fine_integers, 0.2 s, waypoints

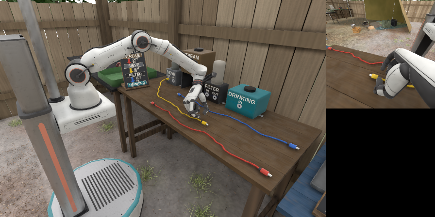R 575 -410 41, 2 -53 -84, -100 -2 -1, 16, tips 24 40 155, 25 94 156, 9 61 105, -14 57 93, -30 55 85. Base. Camera -156 -961 579, 55 69 -48, 78 -63 -1
57516,-40971,4132,19220,-18926,5679,1623,2375,3997,15452,2483,9364,15601,912,6135,10532,-1380,5712,9344,-3017,5509,8472,0,0,0

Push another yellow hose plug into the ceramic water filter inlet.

57426,-41574,3339,19216,-18926,5668,1634,2399,3922,15450,2489,9391,15594,912,6138,10546,-1384,5721,9341,-2981,5501,8476,19,4,-3
